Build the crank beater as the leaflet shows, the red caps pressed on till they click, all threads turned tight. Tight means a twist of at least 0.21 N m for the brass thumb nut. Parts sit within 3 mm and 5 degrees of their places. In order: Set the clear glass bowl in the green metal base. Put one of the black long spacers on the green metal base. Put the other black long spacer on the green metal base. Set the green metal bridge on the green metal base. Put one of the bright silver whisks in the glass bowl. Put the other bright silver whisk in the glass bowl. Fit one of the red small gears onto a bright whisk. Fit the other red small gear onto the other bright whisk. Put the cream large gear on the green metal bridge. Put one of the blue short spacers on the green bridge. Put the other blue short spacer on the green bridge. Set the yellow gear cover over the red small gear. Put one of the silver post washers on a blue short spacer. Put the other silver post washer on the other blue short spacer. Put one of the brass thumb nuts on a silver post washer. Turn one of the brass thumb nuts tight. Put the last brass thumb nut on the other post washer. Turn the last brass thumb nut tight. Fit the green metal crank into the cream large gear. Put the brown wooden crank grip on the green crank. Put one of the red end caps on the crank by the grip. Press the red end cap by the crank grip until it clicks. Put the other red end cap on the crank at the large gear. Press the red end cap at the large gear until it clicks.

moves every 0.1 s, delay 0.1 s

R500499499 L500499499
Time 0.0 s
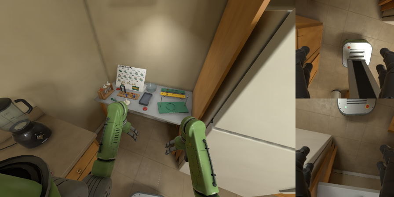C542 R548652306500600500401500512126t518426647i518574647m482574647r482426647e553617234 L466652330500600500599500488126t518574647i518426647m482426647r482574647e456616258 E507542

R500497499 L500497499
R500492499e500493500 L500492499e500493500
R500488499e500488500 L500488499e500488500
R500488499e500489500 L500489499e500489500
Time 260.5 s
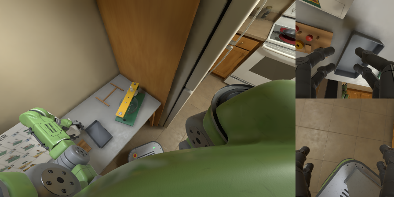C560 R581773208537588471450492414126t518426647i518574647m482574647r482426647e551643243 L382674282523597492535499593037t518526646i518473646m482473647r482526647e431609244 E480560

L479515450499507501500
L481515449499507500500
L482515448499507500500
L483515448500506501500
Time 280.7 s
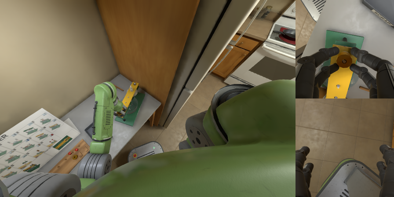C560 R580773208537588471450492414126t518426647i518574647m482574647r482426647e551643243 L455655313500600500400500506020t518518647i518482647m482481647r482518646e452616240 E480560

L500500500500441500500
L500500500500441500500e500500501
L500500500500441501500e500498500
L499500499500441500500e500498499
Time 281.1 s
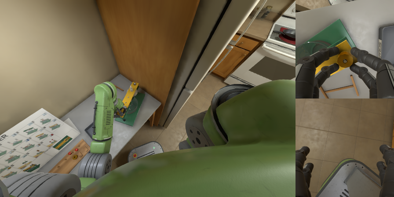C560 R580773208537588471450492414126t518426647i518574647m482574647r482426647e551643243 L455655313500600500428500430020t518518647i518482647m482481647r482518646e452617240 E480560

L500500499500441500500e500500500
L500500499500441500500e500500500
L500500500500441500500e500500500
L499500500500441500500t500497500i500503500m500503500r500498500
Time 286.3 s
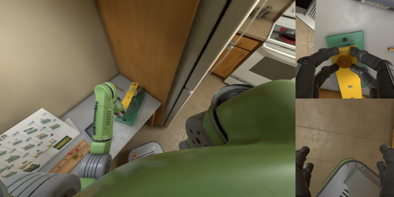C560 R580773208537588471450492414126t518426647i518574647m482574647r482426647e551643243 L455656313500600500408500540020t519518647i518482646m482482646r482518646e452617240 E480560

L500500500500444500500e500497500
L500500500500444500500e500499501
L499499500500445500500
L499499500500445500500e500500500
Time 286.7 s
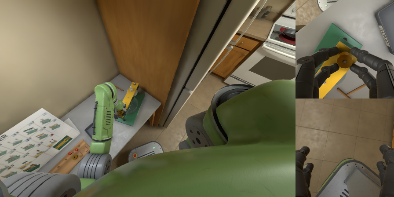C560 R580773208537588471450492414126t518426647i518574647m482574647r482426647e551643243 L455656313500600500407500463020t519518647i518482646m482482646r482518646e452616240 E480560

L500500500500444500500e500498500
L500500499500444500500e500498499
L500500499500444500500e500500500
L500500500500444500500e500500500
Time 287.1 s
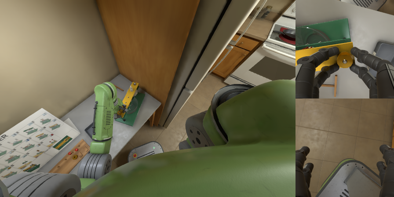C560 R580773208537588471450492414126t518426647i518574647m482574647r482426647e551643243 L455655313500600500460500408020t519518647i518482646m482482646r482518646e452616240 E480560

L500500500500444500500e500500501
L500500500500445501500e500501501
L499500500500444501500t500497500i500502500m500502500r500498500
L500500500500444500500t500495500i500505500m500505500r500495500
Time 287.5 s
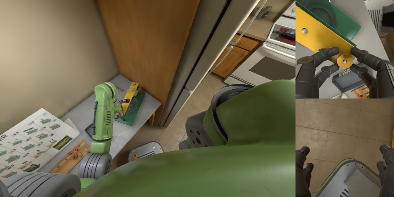C560 R580773208537588471450492414126t518426647i518574647m482574647r482426647e551643243 L455656313499600499537500407020t519518647i518482646m482482646r482518646e452616240 E480560

L500500500500447500500t500495500
L500499500500466500500t500495500i500505500m500505500r500495500
Lt500495500i500505500m500505500r500495500
L499500499500498500500t500495500i500505500m500505500r500495500
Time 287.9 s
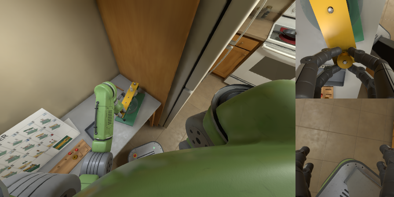C560 R580773208537588471450492414126t518426647i518574647m482574647r482426647e551643243 L455655313500600499583500444008t519512647i518487646m482487647r482513647e452620241 E480560

Lt500495500i500505500m500500499r500498500
L500500499500504500500t500494500i500505500m500499500r500501500
L500500500500523500500t500498499i500502499m500503499r500498499
L499500500500545500500t500496497i500506497m500509497r500492497e500490496
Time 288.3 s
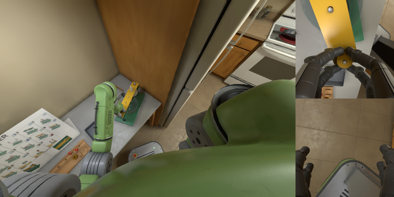C560 R580773208537588471450492414126t518426647i518574647m482574647r482426647e551643243 L455655313500600499580500440000t519507648i518491647m482487647r482511647e452620241 E480560

L499500500500557500500t499493496i500511495m500513495r500487495
L499500499500559499500t499492496i500513494m500514494r500485494
L500499499500559499500
L500499499500559499500
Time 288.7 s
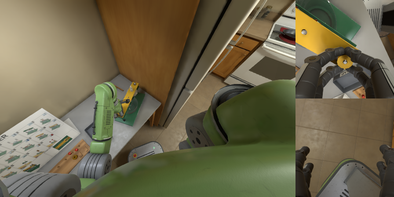C560 R580773208537588471450492414126t518426647i518574647m482574647r482426647e551643243 L454656313500600499515499401000t519506646i518493646m482492645r482508646e452616240 E480560

L500499500500558500500e500496498
L499499500500559500500
L499499500500559500500e500501500
L499499500500559499500
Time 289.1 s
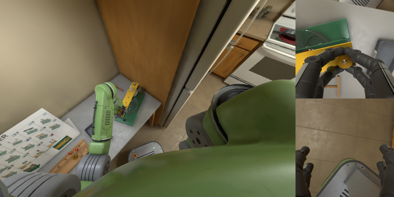C560 R580773208537588471450492414126t518426647i518574647m482574647r482426647e551643243 L455656313500600499437499422000t519505646i518493646m482493645r482507646e452613239 E480560

L500499500500559499500e500501500
L499499500500559500500e500501500
L500499500500559500500e500503501
L500499500500559500500
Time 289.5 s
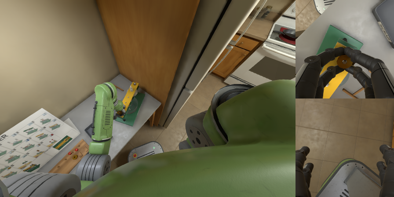C560 R581773208537588471450492414126t518426647i518574647m482574647r482426647e551643243 L455656313500600499400500494000t519505646i518493646m482493645r482507646e452614239 E480560

L500499500500559500500e500499500
L499499500500559499500e500501500
L499499500500559499500e500501501
L500499500500559500500e500500500
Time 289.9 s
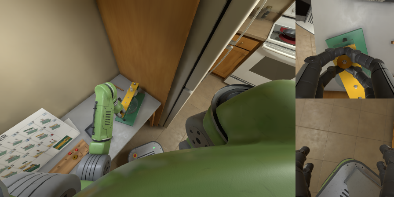C560 R580773208537588471450492414126t518426647i518574647m482574647r482426647e551643243 L455656313500600499428501569000t519505646i518493646m482493645r482507646e452614239 E480560

L500499500500560500500e500499500
L500499500500560500500e500500500
L499499500500559499500e500500500
L499499500500559500500e500499500
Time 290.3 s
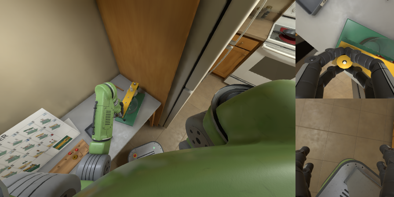C560 R581773208537588471450492414126t518426647i518574647m482574647r482426647e551643243 L455656313500600499503501600000t519505646i518493646m482493645r482507646e452614239 E480560

L499499500500559500500e500499500
L499499500500559500500i500511495r500489495e500500500
L499499500500559499500t499498498i500506497m500505498r500494497e500500500
L499499500500552499500t499506500i500497499m500496500r500504499
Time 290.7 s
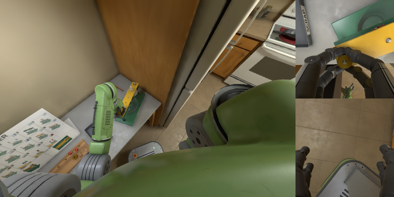C560 R580773208537588471450492414126t518426647i518574647m482574647r482426647e551643243 L454656313499600499576501565000t519505646i518493646m482493645r482507646e452614239 E480560

L499499500500515500500t499512501i500490501m500490502r500510501
L500499500500474500500t500512501i500489501m500489501r500510501
L500500500500450500500t500510501i500491501m500489501r500509501
L500501500500445500500t500503500i500496500m500495500r500505500
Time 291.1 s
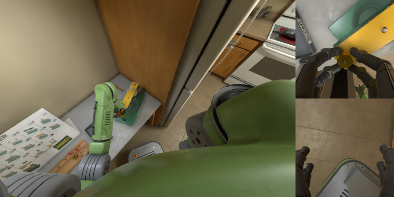C560 R580773208537588471450492414126t518426647i518574647m482574647r482426647e551643243 L454656313500600500579500561018t518517646i518484646m482484646r482516647e452614239 E480560

L500500500500445500500i500499500m500499500r500501500e500504501
L500500500500445500500t500498500r500499500
L500500499500445501500e500498500
L500500500500445501500e500497500
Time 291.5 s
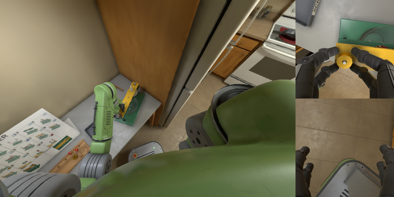C560 R580773208537588471450492414126t518426647i518574647m482574647r482426647e551643243 L454656313500600500513500599021t518518646i518481646m482481646r482519647e452617240 E480560

L500500499500445500500e500497499
L500500500500445500500e500500500
L500500500500445500500
L500500500500445500500e500500501
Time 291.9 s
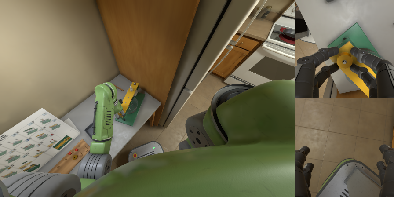C560 R580773208537588471450492414126t518426647i518574647m482574647r482426647e551643243 L454656313500600500440500580020t518518647i518482646m482481646r482518646e452616240 E480560

L500500500500445500500e500498499
L499500499500445500500e500497499
L500500500500444500500e500500500
L500500500500444500500
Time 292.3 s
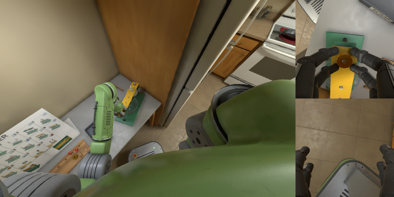C560 R580773208537588471450492414126t518426647i518574647m482574647r482426647e551643243 L454656313500600500401500515020t518518647i518482646m482481646r482518646e452616240 E480560

L500500500500445500500e500500501
L499499500500445500500e500497499
L499500499500445500500e500497499
L500500500500445500500e500500500
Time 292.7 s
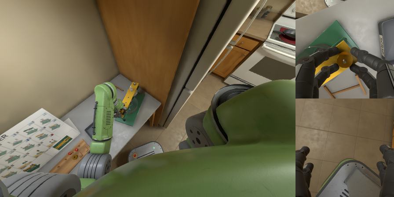C560 R580773208537588471450492414126t518426647i518574647m482574647r482426647e551643243 L454656313500600500420500440020t518518647i518482646m482481646r482518646e452616240 E480560

L500500500500445500500e500499500
L500500500500444501500
L500500499500445501500e500501500
L500500500500445500500e500499500
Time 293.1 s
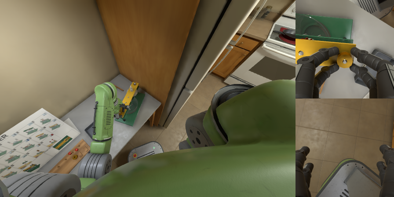C560 R580773208537588471450492414126t518426647i518574647m482574647r482426647e551643243 L455656313499600500485499401020t518518647i518482646m482481646r482518646e452617240 E480560

L499499500500445500500
L500499500500445500500t500497500i500502500m500502500r500497500
L500500500500445500500t500495500i500505500m500504500r500495500
L500500500500448500500t500495500m500504500r500495500
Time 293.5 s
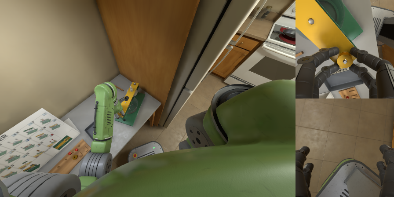C560 R580773208537588471450492414126t518426647i518574647m482574647r482426647e551643243 L455656313500600499558499419017t518516647i518483646m482482646r482517647e452618241 E480560

L500500500500466500500t500495500i500505500m500504500r500495500
Lt500495500i500505500m500504500r500495500
Lt500499500i500505500m500504500r500495500
Lt500501500i500505500m500504500r500499500
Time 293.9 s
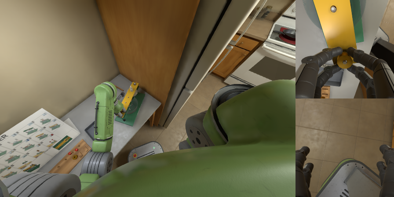C560 R580773208537588471450492414126t518426647i518574647m482574647r482426647e551643243 L455656313500600499585499448006t518510647i518489647m482487646r482512647e452621242 E480560

L499500499500504500500i500505500m500499500
L499500500500523500500t500499499i500501499m500502499r500498499e500494497
L500500500500544500500t500495498i500505497m500506497r500492497
L500500499500557500500t500492497i500509495m500510496r500488495
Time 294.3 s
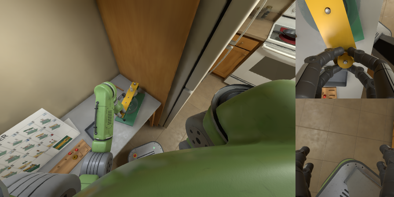C560 R581773208537588471450492414126t518426647i518574647m482574647r482426647e551643243 L455656313500600499573499431004t519511646i518491647m482488646r482512647e452620241 E480560

L499500499500559500500i500510496m500509497r500487495
L499500500500559499500t500493497i500511495m500510496
L499499500500559499500i500512495m500511496r500486494
L499499500500559499500t499494497m500512495
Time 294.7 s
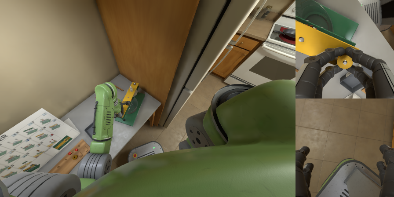C560 R580773208537588471450492414126t518426647i518574647m482574647r482426647e551643243 L454656313500600499499499400000t519507645i518493646m482490646r482510647e452616240 E480560

L499499499500559500500e500496498
L499499499501559500500i500511495
L499499500500559500500e500502500
L499499500500559499500
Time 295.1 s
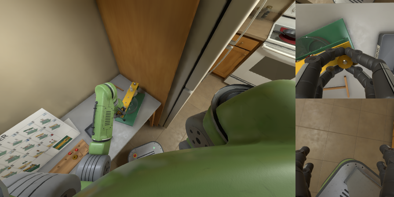C560 R580773208537588471450492414126t518426647i518574647m482574647r482426647e551643243 L455656313500600500425500434000t519506645i518493646m482491645r482508646e452614239 E480560

L499499500500559499500e500500501
L499499500500559500500e500501501
L500499500500559500500
L500499500500559500500e500500501
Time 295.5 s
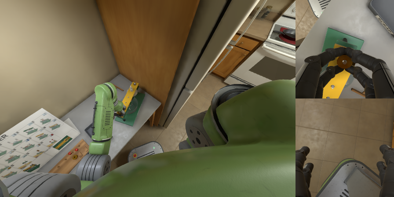C560 R580773208537588471450492414126t518426647i518574647m482574647r482426647e551643243 L454656313500600500401500510000t519506645i518493646m482492645r482507646e452614239 E480560

L499499500500560500500e500501501
L499499500500560500500
L500499500500559500500e500499500
L500499500500559500500e500502501
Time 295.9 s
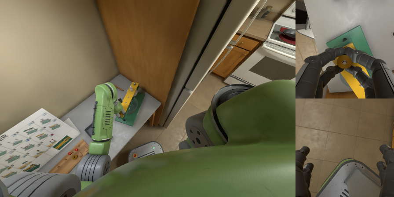C560 R580773208537588471450492414126t518426647i518574647m482574647r482426647e551643243 L454656313500600499441500581000t519506645i518493646m482492645r482507646e452613239 E480560

L499499500500559499500e500502501
L499499500500559499500e500499500
L500499500500559500500e500498500
L500499500500559500500e500500500
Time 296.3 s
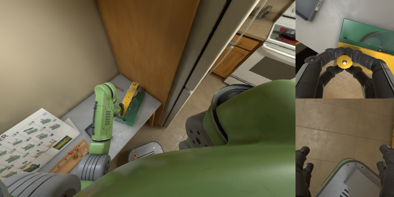C560 R580773208537588471450492414126t518426647i518574647m482574647r482426647e551643243 L455656313500600500520500598000t519506645i518493646m482492645r482507646e452614239 E480560

L500499500500559500500m500509496e500500500
L499499500500559499500t500499499i500506497m500505498r500494497e500500500
L499499500500552500500t500506501i500496499m500496500r500503499
L500499500500515500500t500511502i500490501m500491502r500510501e500504501
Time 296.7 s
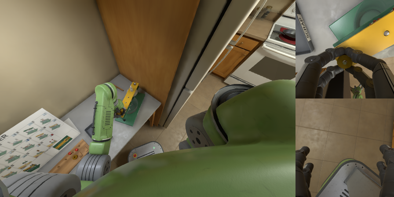C560 R581773208537588471450492414126t518426647i518574647m482574647r482426647e551643243 L455656313500600499585500552000t519507645i518493645m482492645r482508646e452614239 E480560

L500499500500474500500t499511502i500488502m500490502r500510501
L500500500500450500500t499508501i500490501m500491501r500509501
L499501500500445500500t500502500i500496500m500496500r500503500e500504501
L500500500500444500500m500499500e500499500
